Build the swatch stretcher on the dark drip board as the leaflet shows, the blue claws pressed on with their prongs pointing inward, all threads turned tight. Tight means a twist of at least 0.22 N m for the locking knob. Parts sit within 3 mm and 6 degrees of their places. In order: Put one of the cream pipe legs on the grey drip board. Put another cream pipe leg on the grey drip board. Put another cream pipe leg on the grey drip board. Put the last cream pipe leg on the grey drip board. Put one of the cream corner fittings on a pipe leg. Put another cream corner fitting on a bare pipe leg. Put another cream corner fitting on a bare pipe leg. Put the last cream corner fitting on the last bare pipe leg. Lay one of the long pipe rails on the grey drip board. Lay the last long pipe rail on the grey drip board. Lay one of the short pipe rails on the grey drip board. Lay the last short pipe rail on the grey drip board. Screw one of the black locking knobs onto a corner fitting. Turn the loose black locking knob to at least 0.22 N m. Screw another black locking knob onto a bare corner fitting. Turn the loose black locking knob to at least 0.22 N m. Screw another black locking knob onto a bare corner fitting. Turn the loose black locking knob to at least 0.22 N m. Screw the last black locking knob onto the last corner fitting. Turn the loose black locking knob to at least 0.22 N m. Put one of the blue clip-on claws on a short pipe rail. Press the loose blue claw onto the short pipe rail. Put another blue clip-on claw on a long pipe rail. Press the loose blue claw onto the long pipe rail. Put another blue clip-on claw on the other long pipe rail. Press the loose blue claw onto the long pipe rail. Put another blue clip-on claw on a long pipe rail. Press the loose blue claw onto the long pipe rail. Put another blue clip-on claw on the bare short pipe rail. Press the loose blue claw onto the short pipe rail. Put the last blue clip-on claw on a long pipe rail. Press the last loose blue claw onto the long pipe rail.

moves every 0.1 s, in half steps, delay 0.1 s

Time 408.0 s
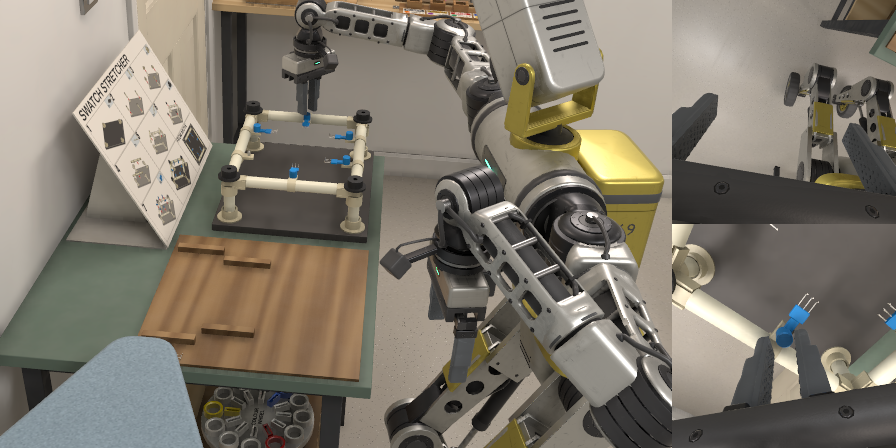C532 R492699679500600500430500429020e563654670 L543678463500600500488500599110e584653412

hold
R500500500500500500480
hold
hold
hold
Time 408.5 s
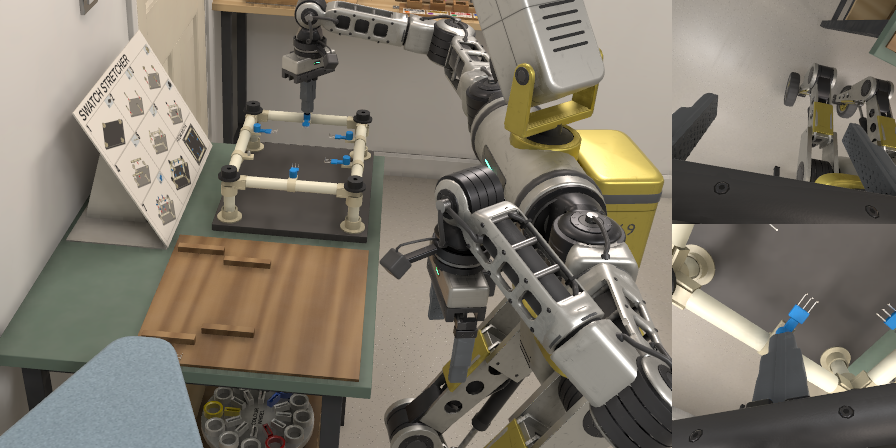C532 R492699679500600500430500429000e563654670 L543678463500600500488500599110e584653412

hold
R500504500
R500510500
R500510500
R500506500
R500504500
hold
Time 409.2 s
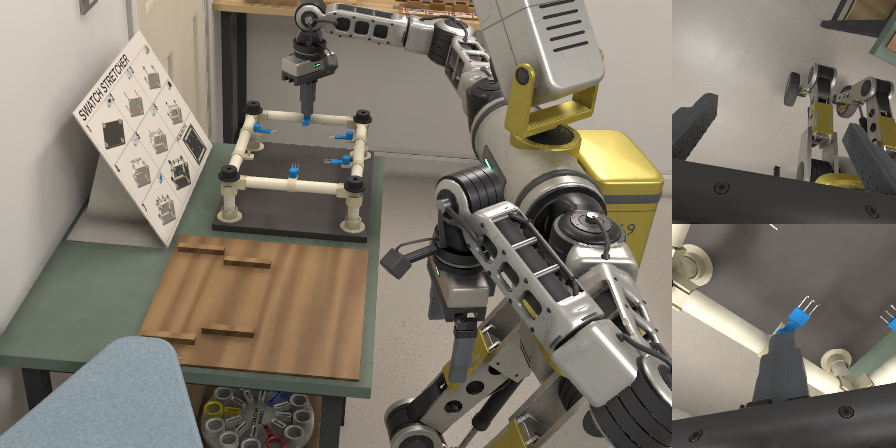C532 R492701679500600500430500429000e563654670 L543678463500600500488500599110e584653412

hold
R500512500
R500520500
R502526501
R502532501498500499500
R502536501
R502538501
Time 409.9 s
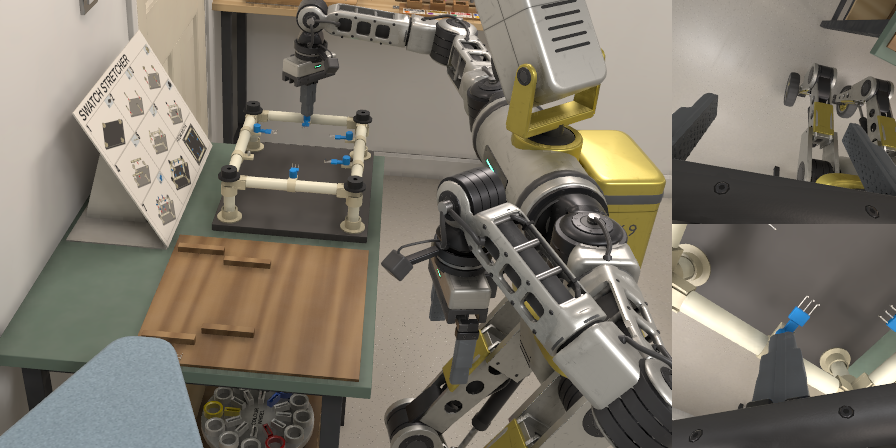C532 R492701679498600500430499429000e564654671 L543678462500600500488500599110e585653412

hold
R502536501
R502526501
R502514501
R502502501
R502494501
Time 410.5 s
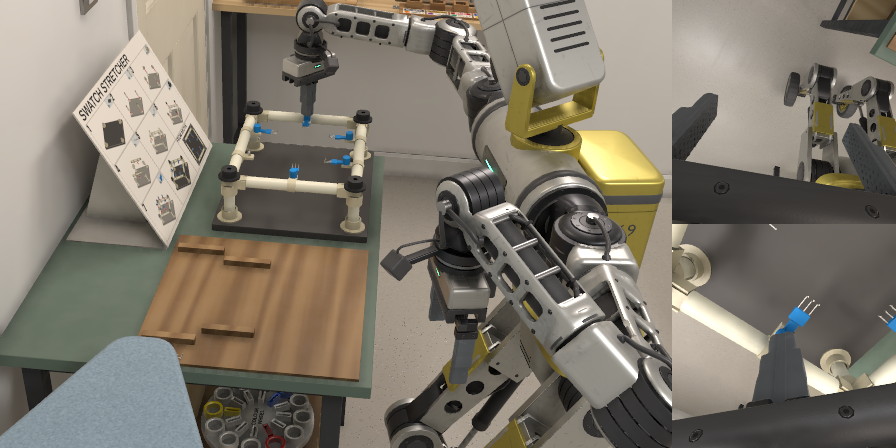C532 R492701679500600500430500429000e564655670 L543678463500600500488500599110e584653412

R500492500
hold
hold
hold
R495482492
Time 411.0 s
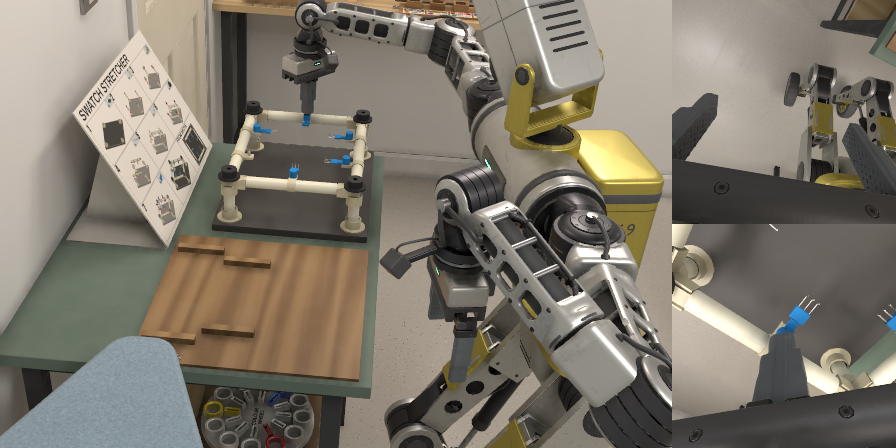C532 R492700679500600500430500429000e563654670 L543678463500600500488500599110e584653412

R489464479
R474464443500498500500
R459476411500496500500
R450486393500494500500e443502485
R447490389500494500528e436498481 Le504496500
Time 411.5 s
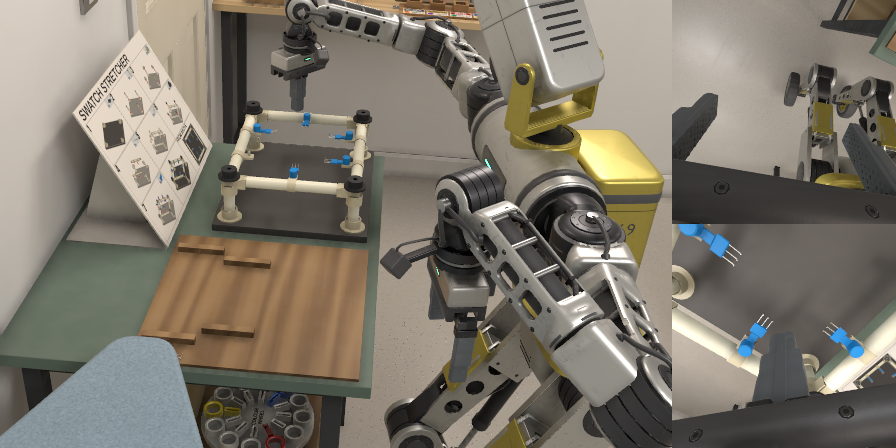C532 R484693662500600500432500427000e554655669 L543678463500600500488500599110e585652412

R448494387500492500500e430500477
R450494388500490500500e427502470
R450494388500490500500e424500464 Le500500500
R448494387500492500500e421500457
R448496387498492499500e421500450
